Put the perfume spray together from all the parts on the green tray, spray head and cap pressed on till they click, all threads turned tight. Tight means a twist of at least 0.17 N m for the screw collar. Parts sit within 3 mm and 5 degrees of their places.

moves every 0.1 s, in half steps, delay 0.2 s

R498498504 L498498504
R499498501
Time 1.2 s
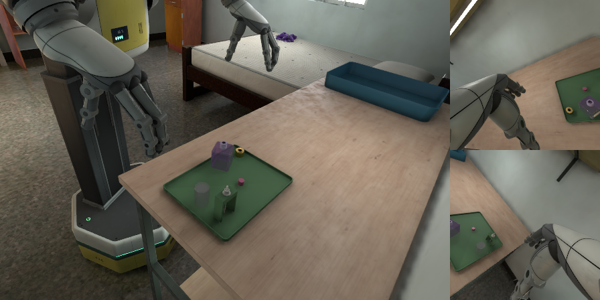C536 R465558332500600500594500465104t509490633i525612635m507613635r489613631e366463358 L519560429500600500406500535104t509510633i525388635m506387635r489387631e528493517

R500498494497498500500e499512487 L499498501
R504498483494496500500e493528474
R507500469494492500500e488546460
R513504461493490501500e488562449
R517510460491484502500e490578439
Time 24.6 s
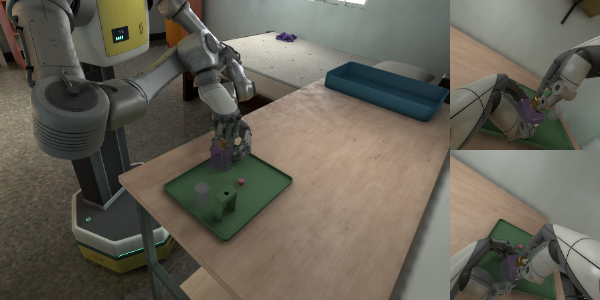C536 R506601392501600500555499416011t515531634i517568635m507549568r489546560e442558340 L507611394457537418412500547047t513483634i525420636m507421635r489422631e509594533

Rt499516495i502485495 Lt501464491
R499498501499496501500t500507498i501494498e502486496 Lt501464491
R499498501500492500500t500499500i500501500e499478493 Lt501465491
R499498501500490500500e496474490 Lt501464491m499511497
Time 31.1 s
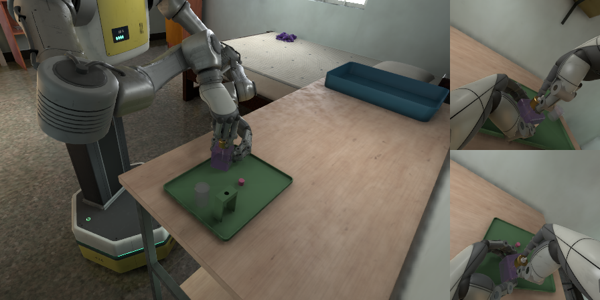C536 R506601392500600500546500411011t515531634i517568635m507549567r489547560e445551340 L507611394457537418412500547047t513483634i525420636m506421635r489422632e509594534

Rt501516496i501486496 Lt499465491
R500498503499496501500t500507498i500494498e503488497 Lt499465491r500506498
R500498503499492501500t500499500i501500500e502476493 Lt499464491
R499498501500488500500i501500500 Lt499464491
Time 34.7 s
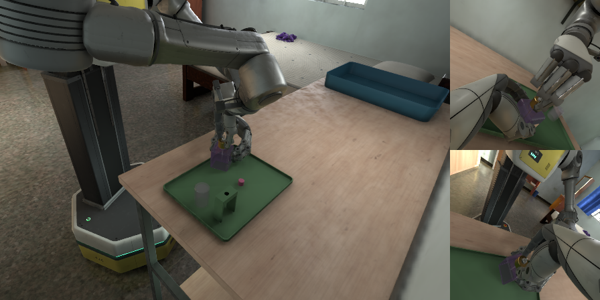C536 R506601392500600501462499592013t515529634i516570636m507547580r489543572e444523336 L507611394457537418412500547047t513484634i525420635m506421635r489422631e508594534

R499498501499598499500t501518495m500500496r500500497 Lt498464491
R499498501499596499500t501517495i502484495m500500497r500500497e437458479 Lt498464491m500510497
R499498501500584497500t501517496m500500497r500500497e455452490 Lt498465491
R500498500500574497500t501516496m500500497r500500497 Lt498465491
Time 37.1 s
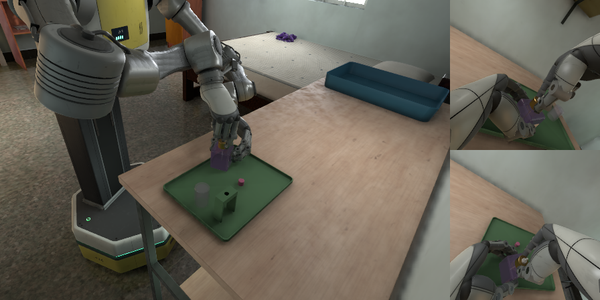C536 R506601392500600499546499411011t515532634i517568635m507549568r489546560e449540340 L507611394457537418412500547047t513483634i525420636m507421635r489422631e509594534

R499498501500486500500e497470494 Lt498464491
R499498501500470500500t500500499i500501500 Lt498465491
R499496501500450500500t500498500i500503500 Lt498465491
R497498503500424500500t500498500i500503500 Lt498465491
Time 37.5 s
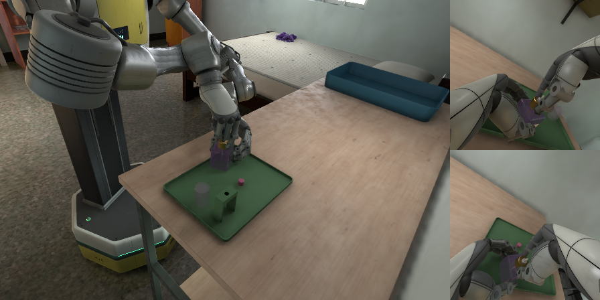C536 R506601392500600499554499416014t515529634i517570635m507549568r489546560e449536339 L507611394457537418412500547047t513483634i525420635m507421635r489422631e508594534

R496500501501404499500t500498500 Lt498464491
R497498500501392499500m500499503r500499503 Lt498464491
R497498500501388499500i499501500m500498507r500499506 Lt498464491
R499498501503388500500i499502500m500498508r500499507e422450474 Lt498465491
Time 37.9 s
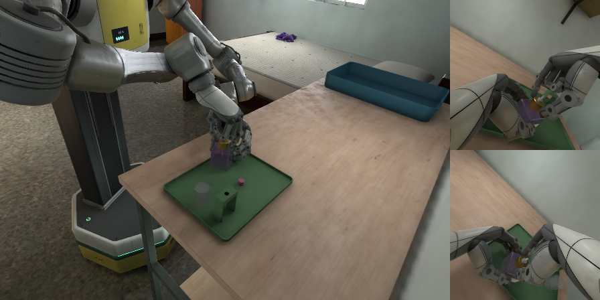C536 R506601392500600498586499449017t515527634i517573635m507549568r489546560e436532332 L507611394457537418412500547047t513484634i525420635m507421635r489422631e509595534

R497496503503388500500m499499508r500499506 Lt498465491
R499496501504400499500m499500502r500499505e484426501 Lt498465491
R500496503504414499500m500500502r500499504 Lt498464491
R501496504504424499500m500500502 Lt498464491
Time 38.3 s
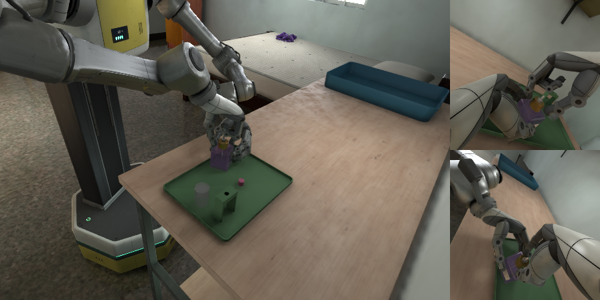C536 R505602392500600498594501535018t515527634i516575635m507547577r489545568e421522327 L507611394457538418412500547047t513484634i525420635m507421635r489422631e509594534

R500494503501440499500 Lt498465491
R501494499501456499500m500501502 Lt498465491
R501496499500464500500e544450530 Lt498464491
R500496503500466500500 Lt497464491
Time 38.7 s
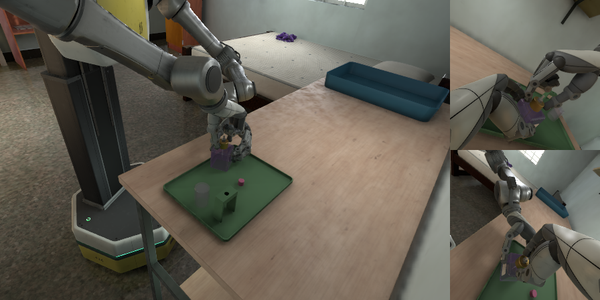C536 R505602392501600500566499575018t515527634i516575635m507546579r489544571e427504331 L507611394457537418412500547047t513484634i525420635m507421635r489422631e509594534

R495498507499464501500 Lt497465491
R496496504499464501500 Lt497465491
R498498504499444501500 Lt497464491
R498498504500414500500 Lt497464491
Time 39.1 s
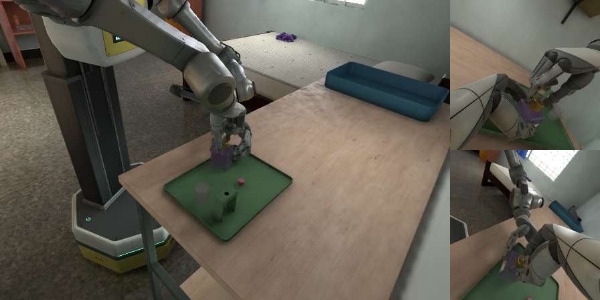C536 R506601391502600500545499589018t515527634i516575635m507547580r489544571e431501334 L507611394457538418412500547047t513484634i525420635m507421635r489422631e509594534

R498498504501394501500e564568517 Lt497464491
R500498503501390501500 Lt497465491
R501498504501420501500e568526533 Lt497465491
R500498503499464501500 Lt497464491
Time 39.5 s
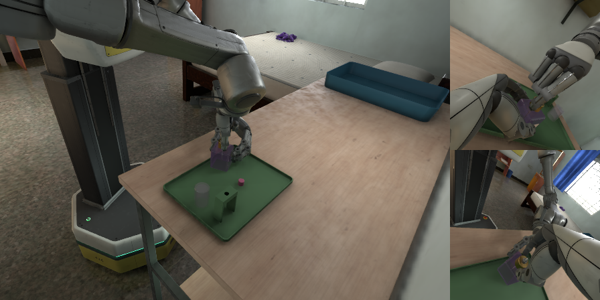C536 R505601392501600501485499599018t515527634i516575635m507547580r489544571e438514334 L507611394457538418411500547047t513484634i525420635m507421635r489422631e508594534

Lt497464491
R497500500499500501500 Lt497465491r501505499
R499500501 Lt497465491
Rt500499500 Lt497465491
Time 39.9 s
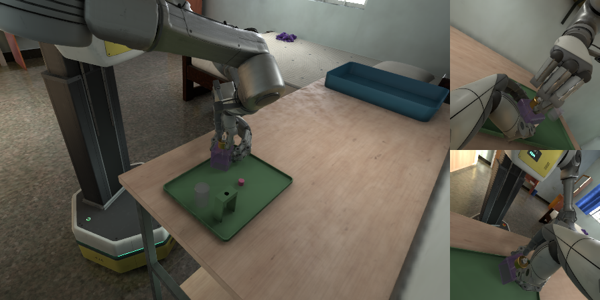C536 R505601392500600502461499592018t515527634i516575635m507547580r489544571e446516337 L507611394457537418412500547047t513484634i525420635m507421635r489422631e508594534

R499498501500502500500t501503500i500497500 Lt497465491
R497498500499506499500t501506500i500493500 Lt497465491
R497498500499510499500t501509500i500491500 Lt497465491
R497498500500512500500t500503499i500497499 Lt497465491
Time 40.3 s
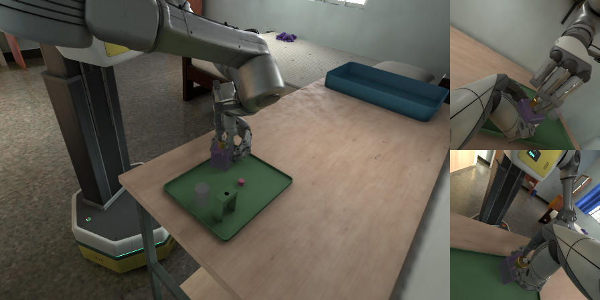C536 R505601392500600502462498592017t515528634i517574635m507547580r489544571e446517337 L507611394457537418412500547047t513484634i525420635m507421635r490422631e509594534

R499498501500526500500t500508498i501491497m500500497r500500497 Lt497465491
R499498501499546501500t501515496i503485495 Lt497465491
R497498503499572501500t501516495i503484495m500500496r500500497 Lt497465491
R499498501499594499500t501516495i502484495m500500497r500500497e440458479 Lt497465491
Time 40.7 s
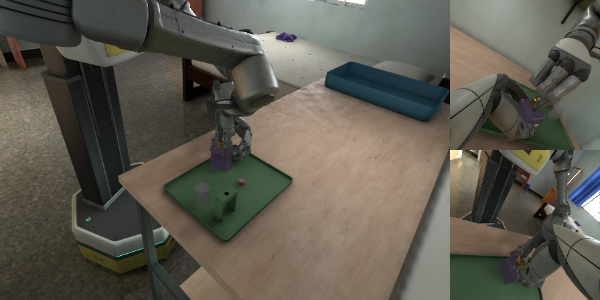C536 R505601391500600501476499597011t516532633i517570635m507547579r489544570e443516336 L507611394457537418412500547047t513483634i525420636m507421635r490422631e509594534

R497498500500588497500t501516495i502483495m500500497r500500497 Lt497464491
R497498503501564499500t501515496m500500497r500500497 Lt497465491
R500498503500546500500t501515496m500500497r500501497 Lt497465491
R501498501499542499500t501516496m500500497r500501497e498456510 Lt497465491
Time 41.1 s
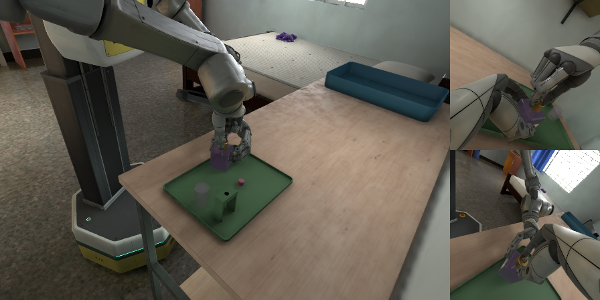C536 R505602391501600501533499594009t516533633i517570635m507548575r489544566e433509332 L507611394457537418412500547047t513483634i525420636m507421635r490422631e509594534

R500498500499540499500t501516495m500500497r500501497 Lt497465491
R499498501499540499500t501516495m500500497r500501497e496478504 Lt497465491
R497500503500540500500t501516495m500500497 Lt497465491
R496500504501540499500t501516495m500501498r500501499 Lt497465491
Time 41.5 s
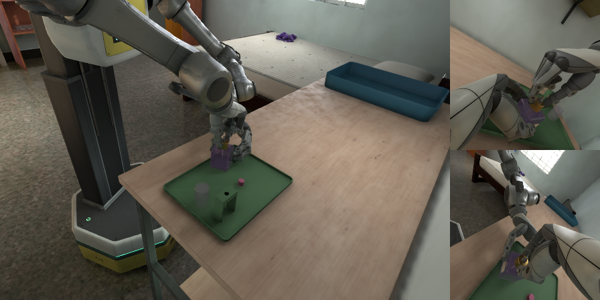C536 R506601391500600500559500581009t516533634i518569635m507548571r489545562e431500334 L507611394457537418412500547047t513483634i525420636m507420635r490422631e509594534

R497500500500542497500t501516495 Lt498465491
R499498501499544499500t502516495m500501499 Lt498465491
R499500501499546499500t502516495 Lt498465491r499505499
R500500503499566499500t502516495 Lt498465491
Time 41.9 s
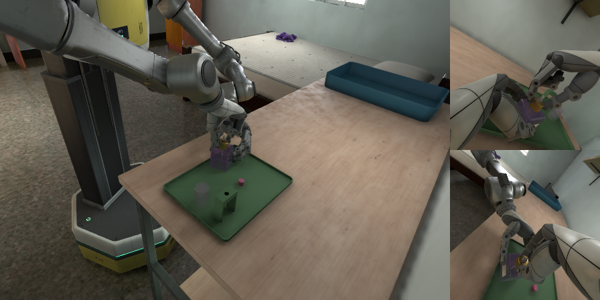C536 R505601392501600500577499563010t516533634i517569635m507548568r489546560e424509329 L507611394457538418412500547047t513483634i525420636m507421635r490422631e509594534

R500500500499592499500t502516495e505570493 Lt498465491
R500500500499608499500t502516495 Lt498465491
R501500501499612499500t502516495 Lt498465491
R501500501499612499500t502516495e592550532 Lt498465491
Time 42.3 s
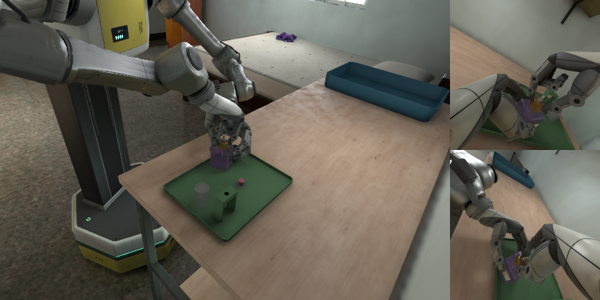C536 R505601391501600500599499512010t516533634i517569635m507549568r489546560e421522327 L507611394457538418412500547047t513483634i525420636m507421635r489422631e508594534

R500500500497612500500t502517495 Lt498465491
R499500501497612503500t502517495i501485495 Lt498465491
R499498501497608503500e602530558 Lt497465491
R499498501494572503500e573510544 Lt497465491
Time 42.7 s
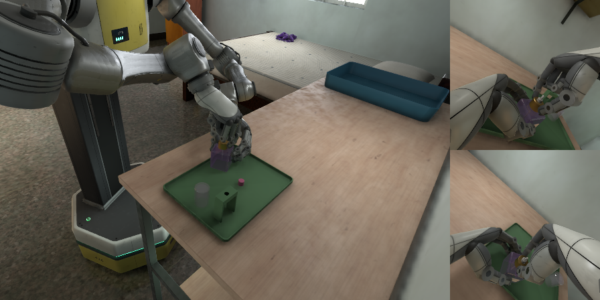C536 R506602391501600500578499437011t515532634i518568635m507549568r489546560e436533332 L507611394457537418412500547047t513483634i525420636m507420635r489422631e509595534

R497498503494530503500t502518494 Lt497465491
R496500501497506503500t502518494 Lt497465491
Rt502518494 Lt497465491
Rt502514496i502488496 Lt497465491
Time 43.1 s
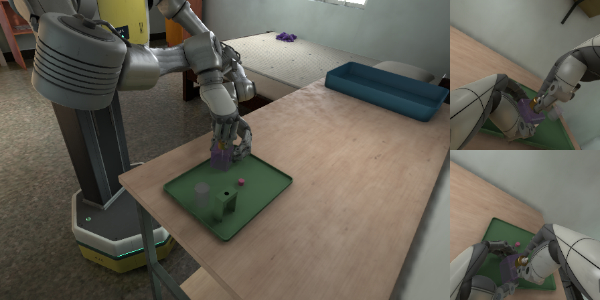C536 R506602392501600499545499411010t516532634i516568635m507549567r489546560e450537340 L507611394457537418412500547047t513483634i525420636m507421635r489422631e508594533

R499498501499496501500t501505499i501495499 Lt497465491
R499498501500492500500t500499500i500501500 Lt497465491
R497498500500490500500 Lt497465491
R497498500500486500500i500501500 Lt497465491
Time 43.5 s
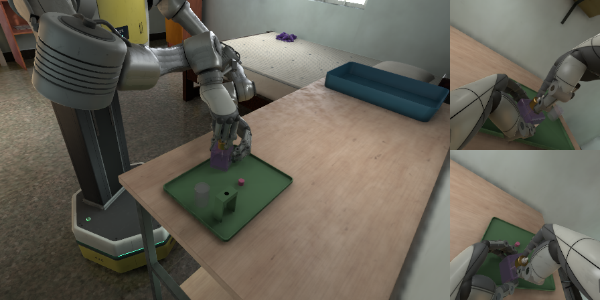C536 R506602392500600499547499411012t515531634i517569635m507549567r489546560e450537340 L507611394457537418412500547047t513483634i525420636m507421635r489422631e508594534

R499498501500470500500t500500499i500501500 Lt497465491
R499498501500450500500t500498500i500503500e460478474 Lt497465491
R499498501500422500500t500498500 Lt497465491
R499498501501400499500t500498500 Lt497465491
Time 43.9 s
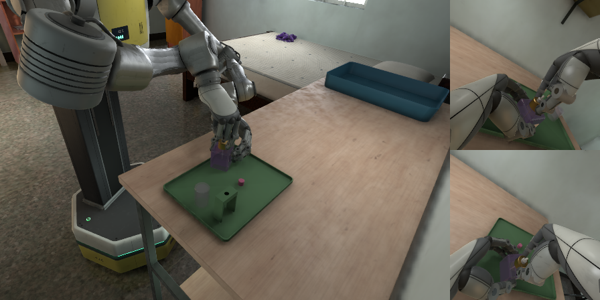C536 R506602392500600499560499420014t515529633i517571635m507549567r489546560e447536338 L507611394457537418412500547047t513483634i525420636m507421635r489422631e508594534

R496498501501388499500e396460452 Lt497465491
R496498501501384499500i500501500m500499505r500498504 Lt497465491
R497498500503384500500i500502500m500499506r500499506 Lt497465491
R499496501503386500500t500499501m500500506r500499506e457432491 Lt497465491
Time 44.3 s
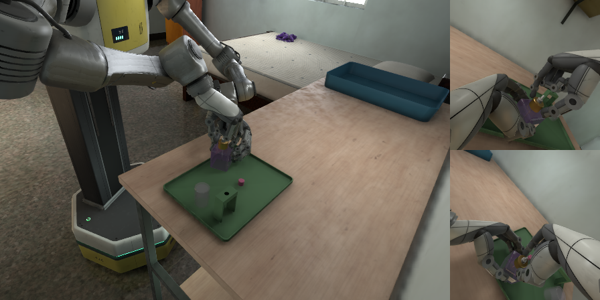C536 R505602391500600498598499478018t515527633i516573635m507549568r489546561e431529330 L507611394457538418412500547047t513483634i525420636m507421635r489422631e509594534

R500494503504404499500m499500507r500499506 Lt497465491
R500494503504424499500m499499505r500499505 Lt497465491
R498498504504436499500m500499504e541414527 Lt497465491
R500498506503442500500m500500502 Lt497465491
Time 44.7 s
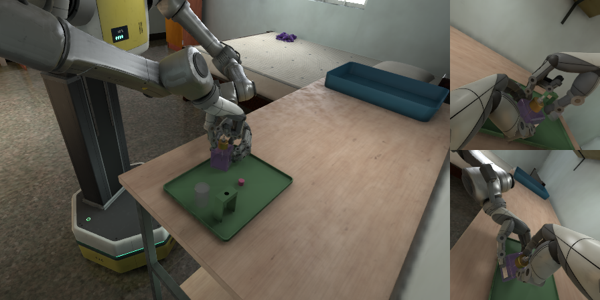C536 R505602392501600499587500550019t514526634i517575635m507548576r489544569e421516327 L507611394457538418412500547047t513483634i525420636m507421635r489422631e509594534

R501496501500454500500m500500502e586378567 Lt497465491
R504494496499468499500 Lt497465491r501505499
R500494500497472500500e518498508 Lt497465491
R494496505499470501500 Lt497465491
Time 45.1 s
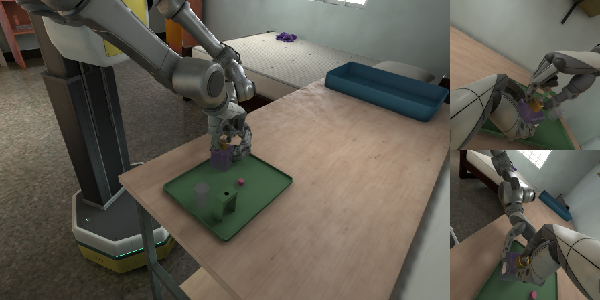C536 R506602391502600501562498578019t514526634i517575635m507547579r489544571e432496335 L507611394457537418412500547047t513483634i525420636m507421635r489422631e509594534

R494496505501468501500 Lt497465491
R496498504501470501500 Lt497465491
R498498504500470500500 Lt497465491
R500498503499452501500e524544500 Lt497465491
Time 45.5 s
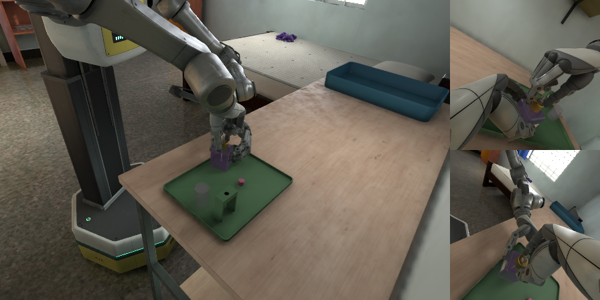C536 R505602391501600501545498589019t514526634i517575635m507547580r489544571e432500334 L507611394457538418412500547047t513483634i525420636m507421635r490422631e508594534

R500498503499420501500e546554509 Lt497465491
R500498503501420501500 Lt497465491
R500498503503454500500 Lt497465491
Lt497465491
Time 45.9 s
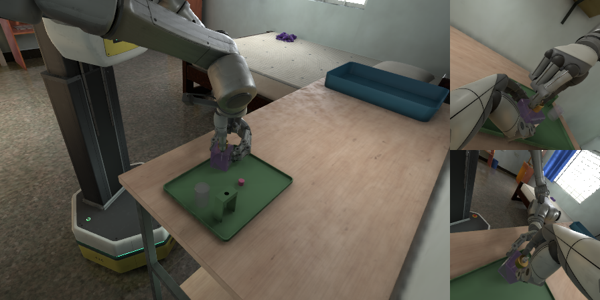C536 R505602391501600501504499600019t514526634i517575635m507547580r489544571e436509334 L507611394457538418411500547047t513483634i525420636m507421635r490422631e508594534

Lt497465491
R497498503 Lt497465491
Lt497465491
Rt501502500 Lt497465491
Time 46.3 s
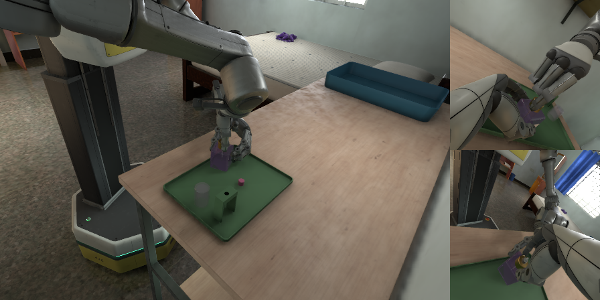C536 R505602391501600502492498600019t514526634i517575635m507547580r489544571e439513334 L507611394457538418412500547047t513483634i525420636m507421635r490422631e509595534

R500498503499504501500t501506500i500496500 Lt497465491
R498498504499510501500i500493500 Lt497465491
R498498504499512499500t501505500i500491500 Lt497465491
R500498503499514499500t500499500i500496500 Lt497465491
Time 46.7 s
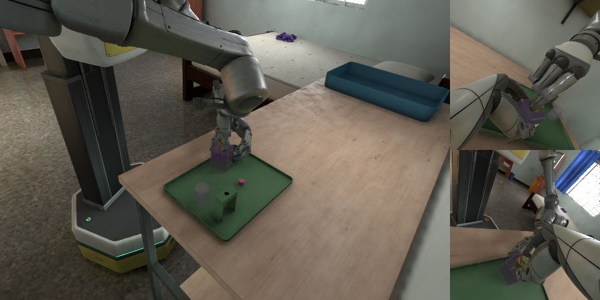C536 R505602392500600502494498600015t515529634i517574635m507547580r489544571e439513334 L507611394457537418412500547047t513483634i525420636m507421635r490422631e509595534

R499498501500530500500t500505499i500497499e486482497 Lt497465491
R499498501500550500500t501515496i501488496m500500498r500500498 Lt497465491
R499500501499564499500t502524492i503480492m500500496r500500497 Lt497465491
R499500501499568499500t502525491i504477491r500500497e484444506 Lt497465491
